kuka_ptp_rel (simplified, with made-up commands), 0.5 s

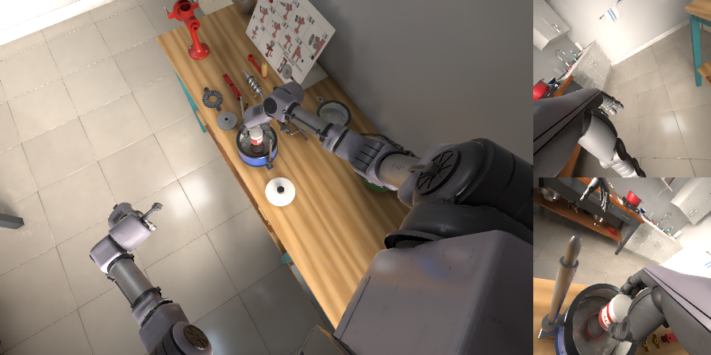R joints 6 28 77 55 -58 -49, 473 -412 128, -1 0 -100, 83 56 0, 40, tips 15 19 124, 23 73 125, 5 73 125, -12 43 55, -28 40 51. L joints 30 -10 45 164 39 -169, 621 46 123, 0 0 -100, -100 0 0, 96, tips 15 12 123, 26 -105 124, 5 -106 125, -16 -106 122, -40 -102 103. Torso joints 746. Base. Camera 189 -45 971, 18 -28 -94, -84 -54 0

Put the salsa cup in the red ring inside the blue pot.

R: PTP_REL {A1 2.71, A2 -2.13, A3 -8.35, A4 1.06, A5 2.97, A6 -6.29}
R: GRIP(24.8)
L: PTP_REL {A1 -0.05, A2 0.00, A3 0.07, A4 0.01, A5 0.03, A6 -0.02}
